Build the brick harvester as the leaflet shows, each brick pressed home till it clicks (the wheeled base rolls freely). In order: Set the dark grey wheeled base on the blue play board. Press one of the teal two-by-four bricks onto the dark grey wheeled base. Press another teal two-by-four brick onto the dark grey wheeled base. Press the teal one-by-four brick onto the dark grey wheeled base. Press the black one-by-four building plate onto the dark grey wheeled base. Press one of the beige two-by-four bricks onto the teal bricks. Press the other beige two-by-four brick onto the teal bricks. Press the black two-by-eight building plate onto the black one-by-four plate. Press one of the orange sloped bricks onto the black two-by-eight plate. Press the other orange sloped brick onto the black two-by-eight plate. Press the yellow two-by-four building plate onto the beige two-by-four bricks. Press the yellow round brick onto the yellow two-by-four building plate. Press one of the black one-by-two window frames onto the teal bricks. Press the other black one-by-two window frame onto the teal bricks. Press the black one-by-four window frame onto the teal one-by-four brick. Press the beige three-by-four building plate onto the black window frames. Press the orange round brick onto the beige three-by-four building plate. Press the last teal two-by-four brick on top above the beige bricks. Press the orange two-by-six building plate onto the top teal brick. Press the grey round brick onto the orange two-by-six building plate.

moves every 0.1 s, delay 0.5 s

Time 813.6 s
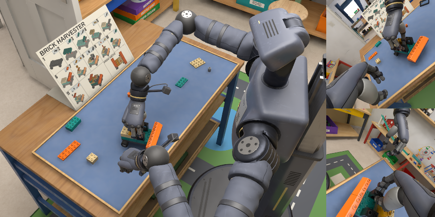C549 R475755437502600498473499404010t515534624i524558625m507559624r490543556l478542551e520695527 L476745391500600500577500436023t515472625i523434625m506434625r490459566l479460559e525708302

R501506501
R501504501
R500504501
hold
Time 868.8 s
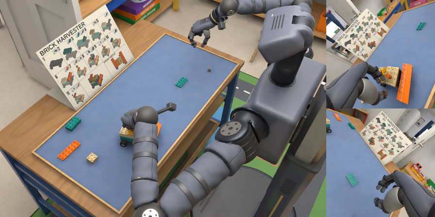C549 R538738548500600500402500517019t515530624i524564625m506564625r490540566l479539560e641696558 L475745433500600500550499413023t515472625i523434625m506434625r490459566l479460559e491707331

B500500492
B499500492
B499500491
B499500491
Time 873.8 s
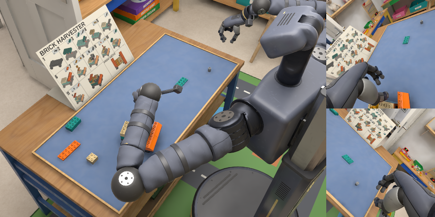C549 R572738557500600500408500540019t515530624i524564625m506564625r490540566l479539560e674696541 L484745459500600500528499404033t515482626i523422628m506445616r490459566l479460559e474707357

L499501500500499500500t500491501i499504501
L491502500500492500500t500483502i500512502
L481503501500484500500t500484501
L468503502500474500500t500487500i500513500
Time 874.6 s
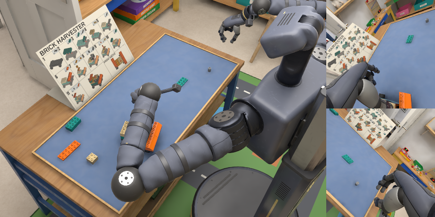C549 R572738557500600500408500540019t515530624i524564625m506564625r490540566l479539560e674696541 L481746459500600500536499407055t515500625i515403626m506457575r490459566l479460559e474707357

L447505504499456501500i500505500
L448505503499456500500t500498500e491509543
L448505503500455501500t500496499i500508499m500500499r500500499e492504546
L447504503500455501500t500499500i500501500r500501500
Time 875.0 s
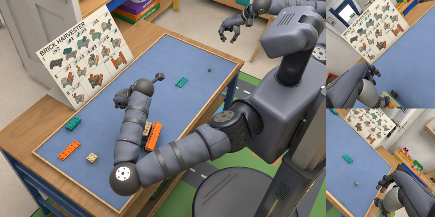C549 R572738557500600500408500540019t515530624i524564625m506564625r490540566l479539560e674696541 L462747460501600500579500438036t515488625i515417626m506457575r490459566l479460559e472711363

L448504503499457501500
L454504503499461501500
L459504503500465501500
L464505503500469501500
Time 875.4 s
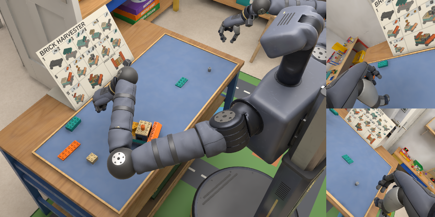C549 R572738557500600500408500540019t515530624i524564625m506564625r490540566l479539560e674695541 L439749461501600500600499501029t515484624i515423626m506457575r490459566l479460559e468717380

L471509502500475501500r500499500
L476512502500480501500
L479513501500483501500
L487516500499489500500
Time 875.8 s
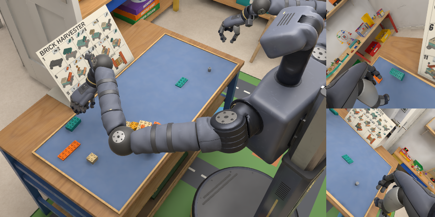C549 R572738557500600500408500540019t515530624i524564625m506564625r490540566l479539560e674696541 L417750463501600500580499559028t515484624i515424626m506457574r490460566l479460559e466718401

L495519500
L499513500500500501500
L500506500
hold
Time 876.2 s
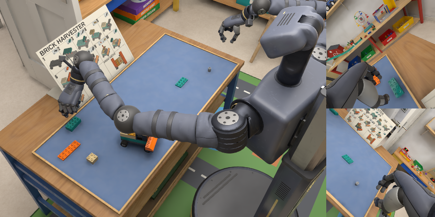C549 R572738557500600500408500540019t515530624i524564625m506564625r490540566l479539560e674696541 L405754463500600500554499584028t515484624i515423626m506457574r490460566l479460559e469715420

hold
L501508501
L501515501
L500518501
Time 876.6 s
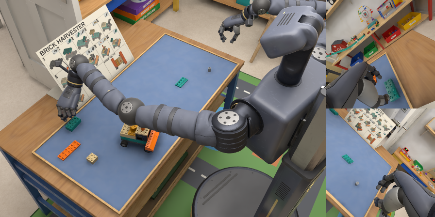C549 R572738557500600500408500540019t515530624i524564625m506564625r490540566l479539560e674696541 L403759463500600500548500588028t515484624i515423626m506457574r490460566l479460559e472714428

L500518500
L501516500
L500513500
L500508500
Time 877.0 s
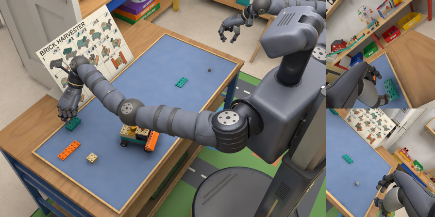C549 R572738557500600500408500540019t515530624i524564625m506564625r490540566l479539560e674696541 L403762464500600500548500588028t515484624i515423626m506457574r490460566l479460559e472715428

hold
hold
Lt500496500i500505500
Lt500495500
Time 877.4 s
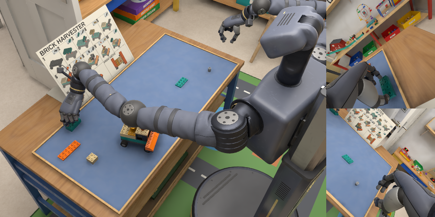C549 R572738557500600500408500540019t515530624i524564625m506564625r490540566l479539560e674696541 L403769464500600500548500588028t515484624i515423626m506457574r490460566l479460559e473718429

Lt500495500i500506500
Lt500495500i500506500
Lt500495500i500507500
Li500502499
L500502501t500494500
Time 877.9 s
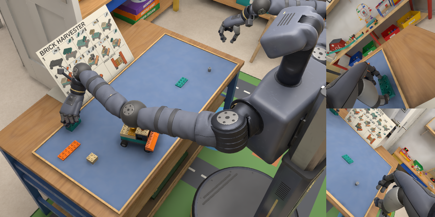C549 R572738557500600500408500540019t515530624i524564625m506564625r490540566l479539560e674696541 L403770464500600500548500588028t515483625i515424626m506457574r490460566l479460559e473719429

hold
Lt500494500i500501500
Lt500497499
Lt500493498i500507499r500500499l500500499
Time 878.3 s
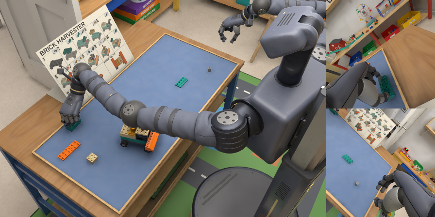C549 R572738557500600500408500540019t515530624i524564625m506564625r490540566l479539560e674696541 L403770464500600500548500588022t515479625i515426626m506457574r490460566l479460559e473719429

Lt501489497i501511498m500500497r500500497l500500497
Lt501488497i501512498
Lm500500497r500500497
Lm500500497r500500497l501499498
Lm500500497l501499498
Lm500500497r500500497l501499498
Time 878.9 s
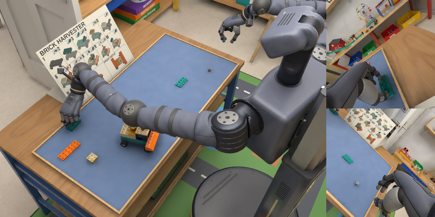C549 R572738557500600500408500540019t515530624i524564625m506564625r490540566l479539560e674696541 L403770464500600500548500588021t515476625i515424626m506457574r490460566l479460559e473719430

L500500499m500500497r500500497l500500498
L500491499
L500478500500501500500t500491498i501509498m500500497r500499497l500500498
L505466499501507500500t500494499i501506499m500499498r500499498e488491478
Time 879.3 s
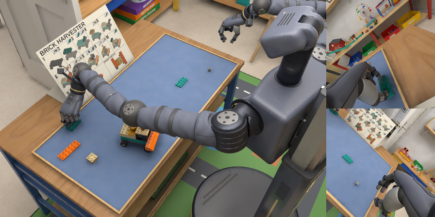C549 R572738557500600500408500540019t515530624i524564625m506564625r490540566l479539560e674696541 L403770464500600500548500588019t516475624i515425625m506457570r490460562l479460556e473719430

L510460497500514500500t499495499i500504499m500499499r500498500e486492462
L515470494500522500500t500494499i501506499m500499501l500500501
L520484493500529499500t500493499i501507499
L523491492500533499500t500492498i501508499
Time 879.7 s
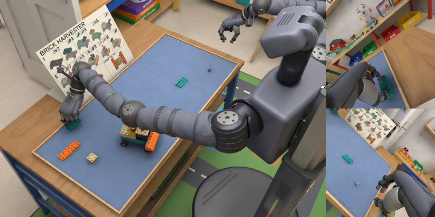C549 R572738557500600500408500540019t515530624i524564625m506564625r490540566l479539560e674696541 L403767464500600500548500588019t516475624i515425625m506457566r490460559l479460553e473718429

L526493492500538500500t501491498i501509499m500500499r499500499l500499499
L530493491500543500500t501490498i501510499m500500498r499499498e499494441
L532493491500546499500t501489498l500499498
L532493490500546499500i501511498
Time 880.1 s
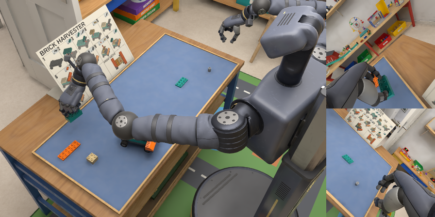C549 R572738557500600500408500540019t515530624i524564625m506564625r490540566l479539560e674696541 L408752462500600500569500572020t515475624i515425625m506455565r490458558l479459553e468716415

L532493491500546499500m500500499r500500499
L531493491501546499500
L531492491501546499500
L531492491501547499500
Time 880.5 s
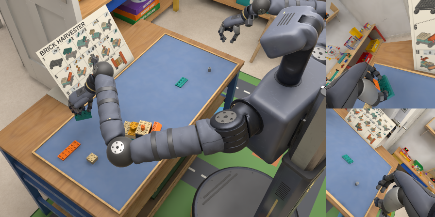C549 R572738557500600500408500540019t515530624i524564625m506564625r490540566l479539560e674696541 L420748459499600500598501520019t515475624i515425626m506455564r490457557l478458552e466717390

L531493491501547499500
L531492491501546499500
L530492491501546499500
L529492492501545499500
